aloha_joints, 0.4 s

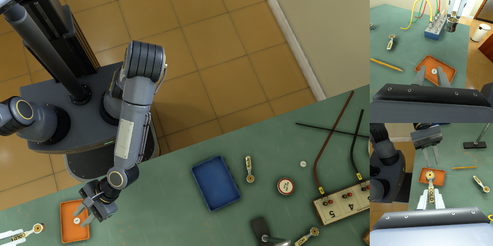R joints -1 19 -6 75 19 93 78, 460 -185 145, -10 62 -78, 99 16 0, 14. L joints -26 18 -7 114 56 30 83, 449 -33 65, 31 -75 -58, -92 -39 1, 29. Torso joints 298. Base. Camera 549 260 1109, -28 8 -96, 27 96 0
[-0.450, 0.315, -0.130, 1.987, 0.979, 0.522, 1.451, 0.26, -0.024, 0.330, -0.099, 1.316, 0.340, 1.621, 1.354, 0.13, 0.298, 0.000, 0.000, 0.000]

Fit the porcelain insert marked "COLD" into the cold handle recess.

[-0.451, 0.101, -0.286, 2.043, 0.743, 0.542, 1.752, 0.26, -0.084, 0.363, -0.078, 1.328, 0.345, 1.552, 1.416, 0.00, 0.298, 0.000, 0.000, 0.000]
